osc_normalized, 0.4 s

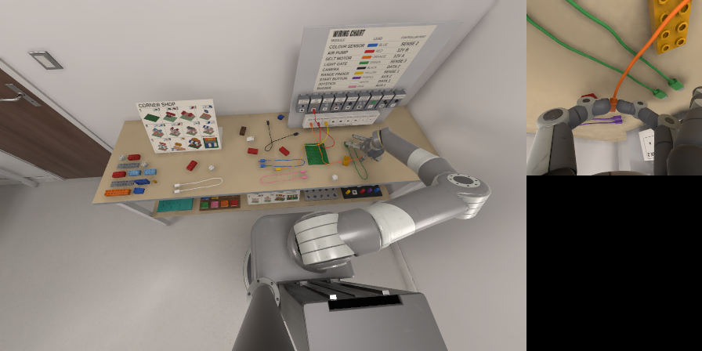R 578 -518 50, 31 -31 -90, 79 61 6, 7, tips 0 -17 157, 30 125 156, 0 13 160, -30 125 156. Base. Head -4 62. Camera 4 152 925, 47 -3 -88, -7 -100 0

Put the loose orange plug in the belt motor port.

[0.028, 0.035, 0.086, 0.000, 0.000, 0.000, 1.00, 0.000, 0.000, 0.000, 0.000, 0.000, 0.000, 0.000, 0.000, 0.000, 0.000, 0.000, 0.000, 0.000, 0.000, 0.000, 0.000, 0.000]
